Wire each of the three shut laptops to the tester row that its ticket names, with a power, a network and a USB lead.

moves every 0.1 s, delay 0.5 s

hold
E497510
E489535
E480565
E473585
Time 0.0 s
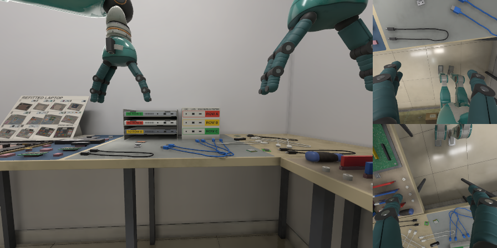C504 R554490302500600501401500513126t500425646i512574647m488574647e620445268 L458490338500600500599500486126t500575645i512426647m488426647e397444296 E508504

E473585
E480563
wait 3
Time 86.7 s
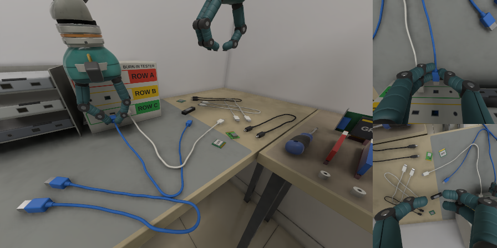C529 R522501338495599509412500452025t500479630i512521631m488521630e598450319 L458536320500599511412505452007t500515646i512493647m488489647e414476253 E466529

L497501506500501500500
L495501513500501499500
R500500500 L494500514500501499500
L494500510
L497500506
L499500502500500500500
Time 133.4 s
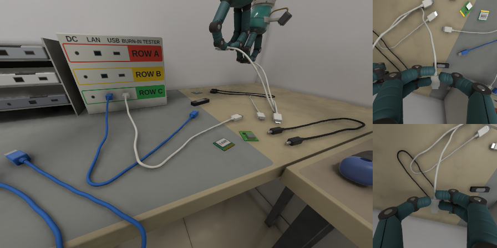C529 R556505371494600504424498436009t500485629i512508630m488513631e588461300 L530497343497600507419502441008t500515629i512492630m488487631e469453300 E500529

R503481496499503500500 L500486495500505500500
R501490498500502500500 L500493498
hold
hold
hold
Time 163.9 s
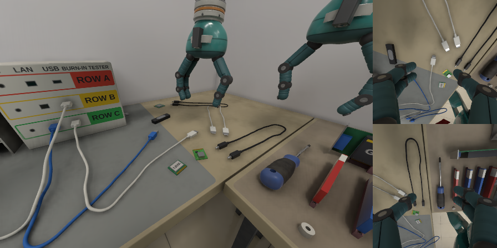C529 R560521306495600496554499416074t500454645i512545647m488545646e625472267 L512526326494600494583502444073t500546646i512456646m488455646e447467299 E500529

hold
hold
hold
hold
L495501498501501506500
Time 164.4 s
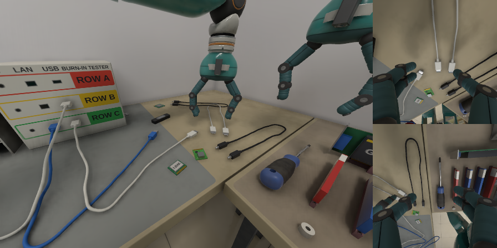C529 R560521306495600496554499416074t500454645i512545647m488545646e625472267 L522539332496600493597502478073t500546646i512456646m488455646e461475297 E500529

L490503496502501512500
L487503495502500510500
L487504496
L490508498
L496512499
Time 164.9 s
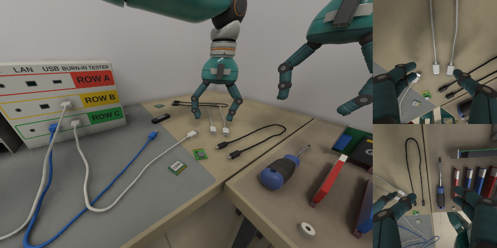C529 R560521306495600496554499416074t500454645i512545647m488545646e625472267 L523541332496600493598502479073t500546646i512456646m488455646e462475297 E500529

L500512499
L501509500
L500505500
L499502500
L496501501
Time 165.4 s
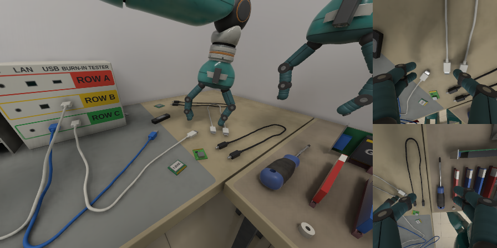C529 R560520306495600496554499416074t500454645i512545647m488545646e625472267 L517543330484599495597514479073t500546646i512456646m488455646e461476297 E500529

L492500501
L490500501
L490500501
L490500501
L491500500
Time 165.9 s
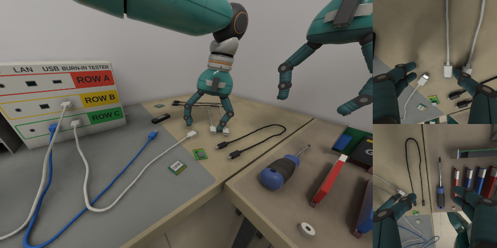C529 R560520306495600496554499416074t500454645i512545647m488545646e625472267 L517547330484599495597514478073t500546646i512456646m488455646e461478297 E500529

L494500500
hold
L503500500
L506500500
L505500500
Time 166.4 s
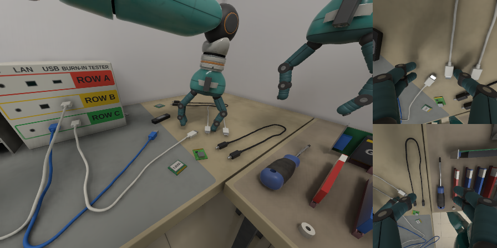C529 R560521306495600496554499416074t500454645i512545647m488545646e625472267 L512547331485599495597514478073t500546646i512456646m488455646e456478298 E500529

hold
L500500500
hold
L501500500500501499500t500496496i500505494m500505494
L504501500499501493500t500491491i500513484m500513484
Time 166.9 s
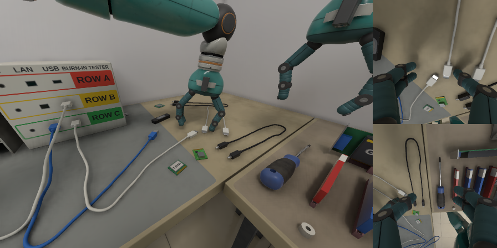C529 R560521306495600496554499416074t500454645i512545647m488545646e625472267 L512547331485599495597514479073t500546646i512456646m488455646e456478298 E500529

L507501499498500487500t500489486m500512485
L508501499499499490500t500489487i500510490m500510490
L509500499t500492492i500510497m500510497
L509501499i500506499m500509499
L506501499t500497499i500505500m500506500
L502500500t500496500i500504500m500504500
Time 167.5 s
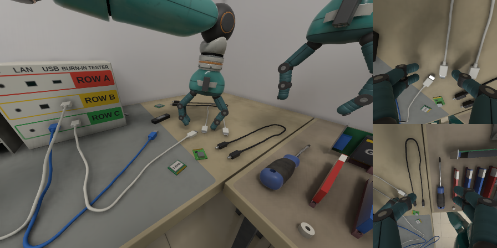C529 R560521306494600496554499416074t500454645i512545647m488545646e625472267 L513547331491599494597507478057t500539640i512465637m488465637e455479298 E500529

Lt500494500
L500500500t500494499i500501499m500502499
Lt500490496i500505497m500506497
Lt500500499i500502499m500502499
Lt500495498i500508498m500506498
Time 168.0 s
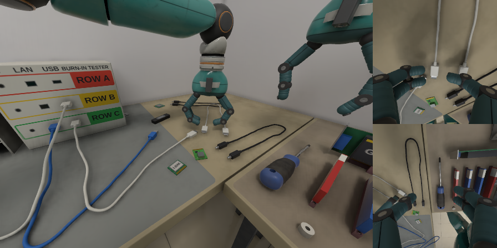C529 R560521306495600496554499416074t500454645i512545647m488545646e625472267 L517547330497600494598501478035t500529629i512476631m488477631e454480298 E500529

Lt500503502i500498501m500497501
Li500497502
L500501500500501500500i500496502
L501504502500506500500
L501508504499510501500
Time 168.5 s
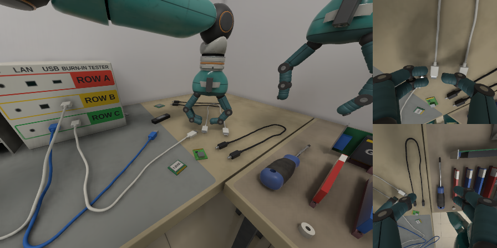C529 R560521306495600496554499416074t500454645i512545647m488545646e625472267 L517547330497600494598501478023t500521627i512480629m488482629e454480298 E500529

L501510504499510501500
L500510503500508500500
L500509501500505500500
L500508501
hold
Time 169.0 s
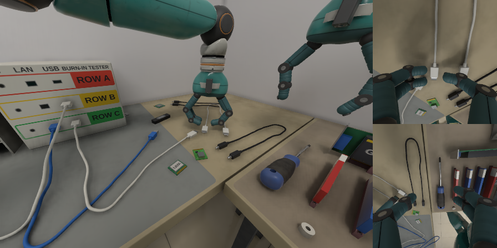C529 R560521306495600496554499416074t500454645i512545647m488545646e625472267 L518549331497600494596501473026t500523629i512479631m488479630e455481297 E500529

L500503500
Li500499501
L500503500500500500500t500500501
hold
Lt500495501i500504501m500504500
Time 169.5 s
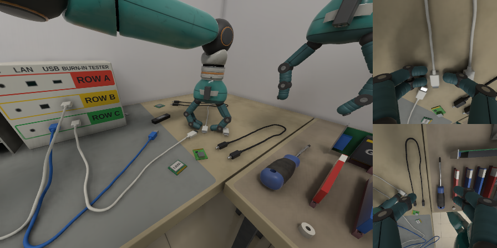C529 R560520306495600496554499416074t500454645i512545647m488545646e625472267 L518553332496600493593502463026t500523629i512479630m488479630e458483297 E500529

hold
Lm500504501
Lt500497501i500504501m500504501
Li500504501m500505500
Lt500498501i500504501m500505500
Lt500497501i500504501m500505500
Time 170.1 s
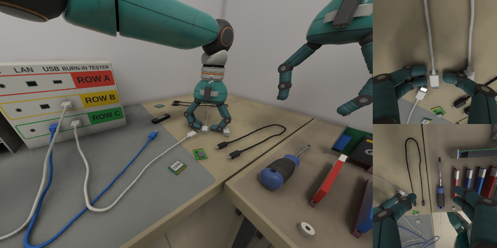C529 R560521306495600496554499416074t500454645i512545647m488545646e625472267 L518553332496600494593502463025t500522629i512479630m488479630e458483297 E500529

Lt500502501i500504501m500500499
Lt500502500i500504500m500499499
Li500505500
hold
Lt500498500i500500501m500501500
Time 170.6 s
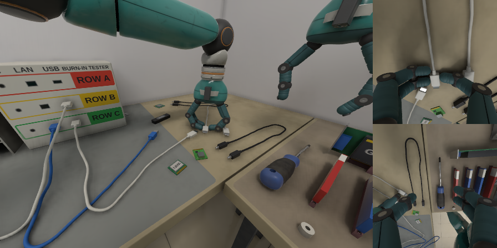C529 R560521306495600496554499416074t500454645i512545647m488545646e625472267 L518553332496600494593502463014t500517629i512485630m488486631e458483297 E500529

Lt500494498i500502499m500505498
Lt500490495i500505497m500508496
L500502500t500489494i500507496m500510495
Lt500489495
Li500507497m500509496
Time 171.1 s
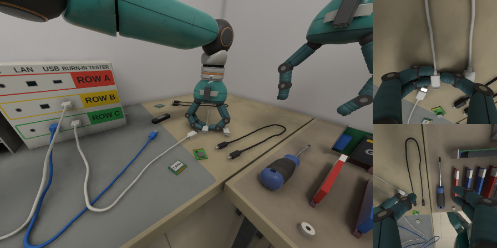C529 R560521306495600496554499416074t500454645i512545647m488545646e625472267 L518553332496600494593502463012t500518629i512491630m488485630e458483297 E500529

hold
Li500508497m500510496
L499500500
L499495500e499493502
L499490501
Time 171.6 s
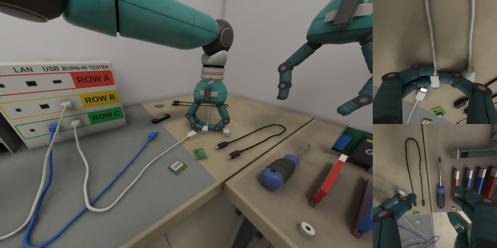C529 R560520306495600496554499416074t500454645i512545647m488545646e625472267 L518553332496600494593502463009t500515628i512491629m488487630e458483297 E500529

L499487502500501500500
L496490505500503500500t500488494i500508496m500511495
L491493511500507500500
L485497516500511500500
L482499518500514500500
L479500518500516500500
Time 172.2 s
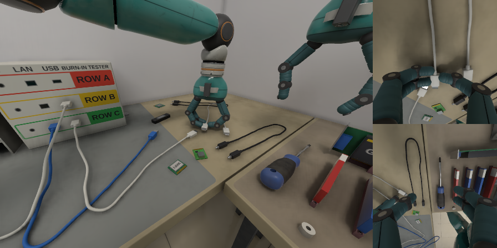C529 R560520306495600496554499416074t500454645i512545647m488545646e625471267 L517550332496600494593502463009t500515629i512491630m488487631e457481297 E500529

L478500515500518500500
L480502512500518500500
L487504508500513500500
L493506504500507501500
L497508502
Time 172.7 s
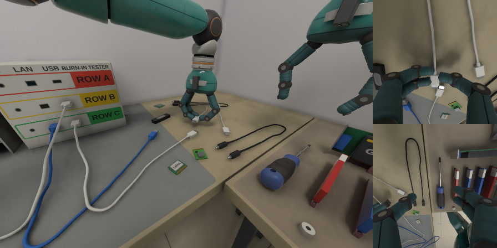C529 R560520306495600496554499416074t500454645i512545647m488545646e625471267 L511548339495600495585502447008t500515629i512491630m488487631e455479298 E500529

L499509500
L500507500
L501504500
hold
hold
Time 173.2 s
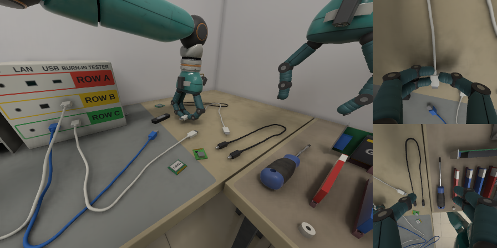C529 R560520306495600496554499416074t500454645i512545647m488545646e625471267 L503550344493600496570502429008t500515629i512491630m488487631e451480298 E500529

hold
Lt500489494m500510495
Lt500495496i500501498m500505497
Lt500503499i500492500m500497499
Lt500508501i500488501m500493500
Lt500508501i500488501m500492499
Li500493501
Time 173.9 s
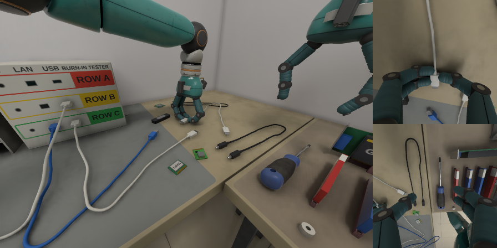C529 R560520306495600496554499416074t500454645i512545647m488545646e625471267 L504552344493600496570502429008t500515629i512491630m488487631e452481298 E500529

Lt500502500m500497500
hold
hold
Lm500501500
hold
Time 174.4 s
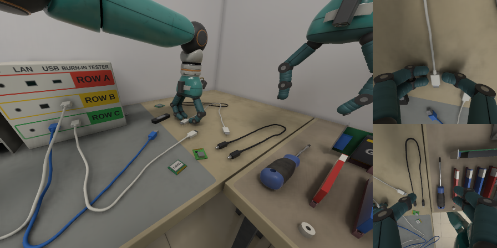C529 R560520306495600496554499416074t500454645i512545647m488545646e625471267 L504552344493600496570502429024t500521630i512480631m488480630e452481298 E500529

hold
L500499500
L500495500
L500491500
L500487500
L500480500
L500469500e495480503
L500466500e495479502
L500479500e497488500
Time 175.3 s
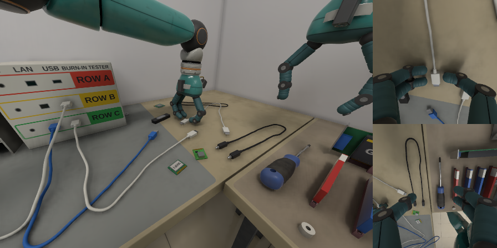C529 R560520306495600496554499416074t500454645i512545647m488545646e625471267 L503551344493600496570502429026t500523630i512479631m488479630e452481298 E500529

hold
hold
hold
R477498503500497501500 L493488486500503500500t500499500i500501500
R455497507500494501500 L486477472500506499500t500495498i500504499m500504499
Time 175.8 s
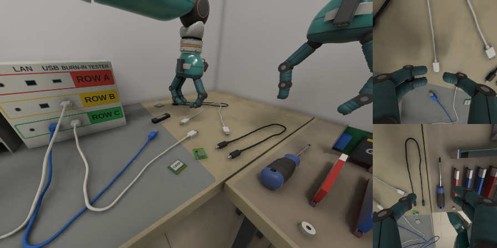C529 R560520306495600496554499416074t500454645i512545647m488545646e625472267 L503537344493600496570502429026t500523630i512479631m488479630e450473299 E500529

R443496509500493500500e458507540 L480479464499508499500t500498499i500502499m500502499
R445498509500493499500 L479489460499509500500t500494497i500505498m500505498
R453506508501494500500 L479495457499509500500t500499500i500502500m500501500
R462518506501496500500 L479498455499509500500t500496499i500504499m500504499e463496493
R475534504500497500500 L479498455498509500500t500503502i500498501m500498501e466495492
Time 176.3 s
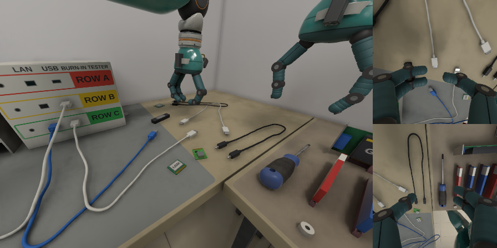C529 R554520307493600495557500418074t500454645i512545647m488545646e623472270 L501534340493600497568502427026t500522630i512479631m488479630e446472299 E500529

R485545502 L478498456498509500500m500498501e468496491
R492542501 L478499456499508500500
R494529501501500501500 L480497458499508500500
R497515500 L484498467499507500500
L489499478499505500500
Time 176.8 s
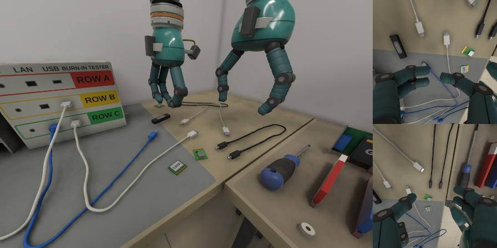C529 R529524311495600495565499424074t500454645i512545647m488545646e602478287 L490529318493600498555502417016t500517628i512484629m488484629e425468297 E500529

L494500489
hold
L500500500499500500500
R500500500
R500501501501500500500
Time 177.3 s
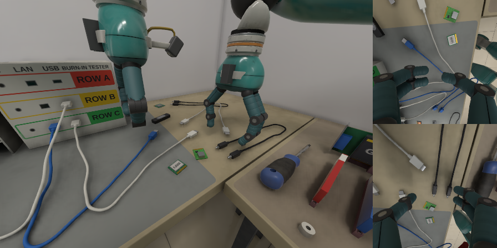C529 R525540312495600495566500425074t500454645i512545647m488545646e598487287 L480528298493600499543502410022t500520629i512481630m488481630e410466292 E500529

R499503505506501503500
R497504508510503507500
R496504510508502506500
R496505511
R497509507501500500500
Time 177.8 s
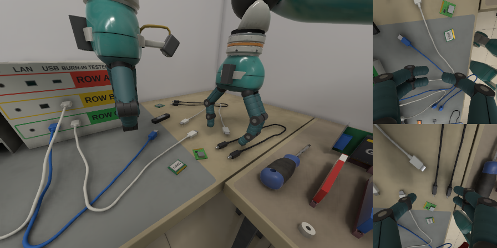C529 R525540312495600496566500424074t500454645i512545647m488545646e598487287 L479528296493600498542501409022t500520629i512481630m488481630e408466291 E500529

R498512502
R500512500
R500509500
R500505500
hold
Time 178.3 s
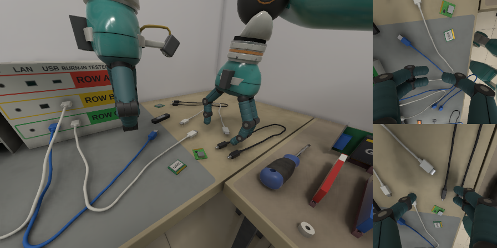C529 R523543317488599506563512424074t500454645i512545647m488545646e600489286 L479528296493600498542501409022t500520629i512481630m488481630e408466291 E500529

R498501503
R496500507
R495500509i500499500
R495500509
R495500508
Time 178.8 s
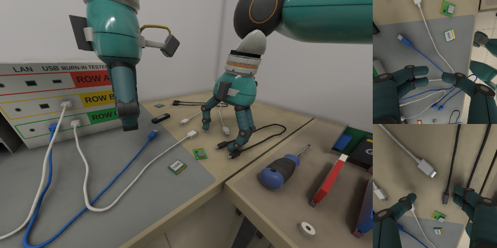C529 R523547317488599506563512424074t500454645i512545647m488545646e600491285 L479528296493600498542501409022t500520629i512481630m488481630e408466291 E500529

R496500507
R497500504
R499500501
R502500498
R503500496
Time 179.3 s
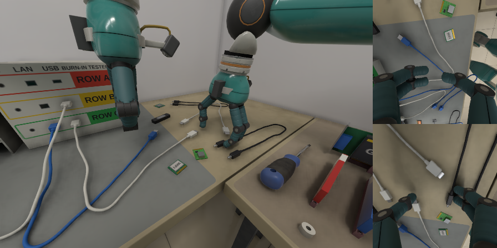C529 R521547321488599506563512424074t500454645i512545647m488545646e597491287 L479528296493600498542501409022t500520629i512481630m488481630e408466291 E500529

R502500496
hold
hold
hold
R502501498494500496500t500506493i500491489m500491489
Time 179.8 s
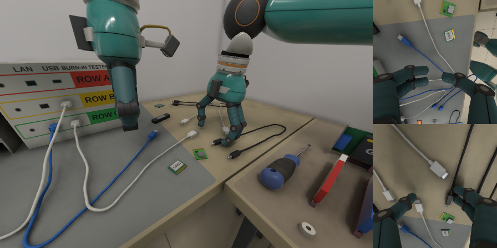C529 R521547322488599506563512424073t500454645i512545646m488545646e596491287 L479528296493600498542501409022t500520629i512481630m488481630e408466291 E500529

R504501495488500493500t500511489i500488485m500488485
R504500493491500495500t500512485i500489486m500488486
R504500493t500510489i500490492m500490492
R504500494t500507494i500490497m500490497
R503500495i500490499m500490499
Rt500503500i500495500m500495500
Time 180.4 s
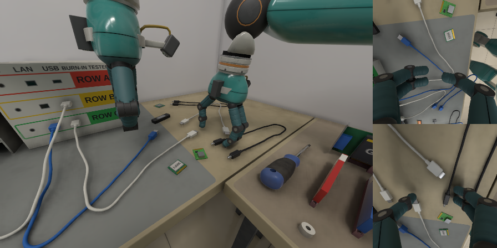C529 R521547320490599503563508423070t500455644i512542645m488542645e595491288 L479528296493600498542501409022t500520629i512481630m488481630e408466291 E500529

Rt500505500i500495500m500495500
Rt500508500
Rt500505500i500497500m500497500
Rt500504500
Rt500498500
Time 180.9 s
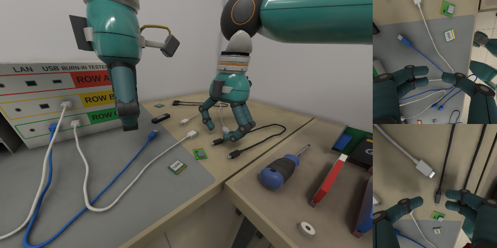C529 R523548317495600495564500423036t500471629i512524631m488524631e594491288 L479528296493600498542501409022t500520629i512481630m488481630e408466291 E500529

Rt500504498i500495498m500495498
Rt500502500i500499500m500499500
R500501500t500505498i500496499m500496499
R501504498500502500500t500500501i500502501m500502501
R502508497500503499500
R502510497500503499500t500499501
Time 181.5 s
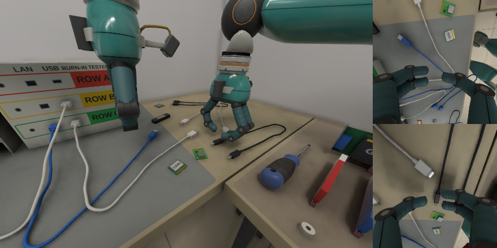C529 R523548317495600495564500423024t500478630i512519631m488519631e595491288 L479528296493600498542501409022t500520629i512481630m488481630e408466291 E500529

R501510497500503500500
R501509498
R501508500
R500505500
hold
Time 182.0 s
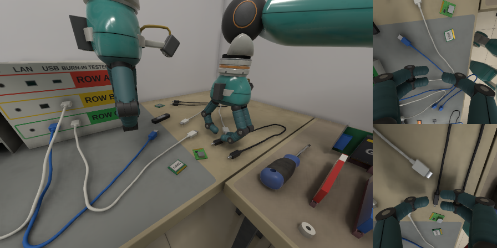C529 R524549316495600495562499421020t500480629i512518630m488517630e595492288 L479528296493600498542501409022t500520629i512481630m488481630e408466291 E500529

R500502500
hold
Rt500505500i500497501m500496500
Rt500506500i500496501m500495500
Ri500496501m500495500
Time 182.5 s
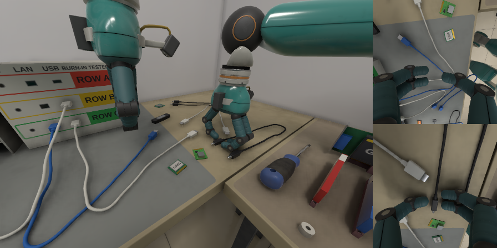C529 R524553316495600495560499420021t500480629i512519630m488519631e595494287 L479528296493600498542501409022t500520629i512481630m488481630e408466291 E500529

Ri500496501m500495500
Rt500502501i500496501m500495500
Rt500502501i500496501m500495500 L500500500
Rt500503500i500496501m500495500
Rt500498500i500496501m500500499
Rt500501499i500499500m500498499
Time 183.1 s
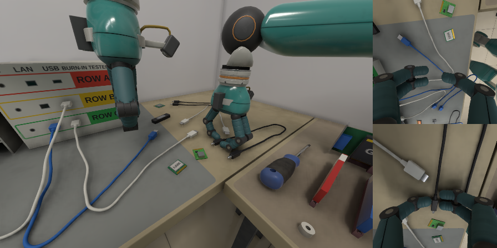C529 R524553316495600495560499420012t500486629i512515630m488514631e595494287 L479528296493600498542501409022t500520629i512481630m488481630e408466291 E500529

Rt500505497i500496498m500495497
Rt500510495i500494497m500491496
Rt500510495i500493497
Rm500492496
hold
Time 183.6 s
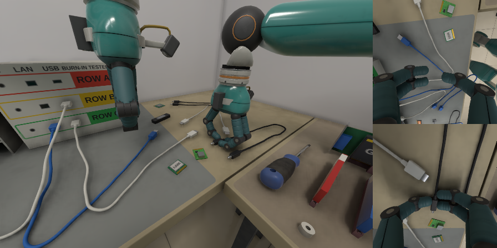C529 R524553316495600495560499420007t500486630i512511630m488510631e595494287 L479528296493600498542501409022t500520629i512481630m488481630e408466292 E500529

Rm500491496
hold
hold
R500495500
R500488501 L504500501
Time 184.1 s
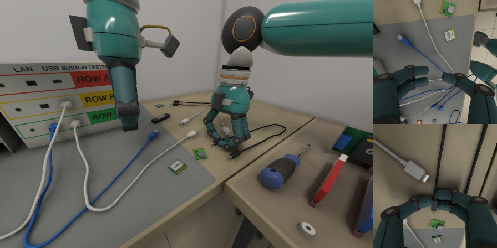C529 R524553316495600495560499420005t500488629i512510630m488510631e595494287 L479528296493600498542501409022t500520629i512481630m488481630e408466291 E500529

R500482505500501500500 L521501504
R500481511500502500500 L540502506500501500500
R500481523500505500500 L550503508500502500500
R499480534500507500500 L552502509e551501513
R499481541500510500500 L551502509501502500500e551500510
R499483544500513500500 L550502508e550501506
R501487544500516500500 L550504508500502500500e549503502
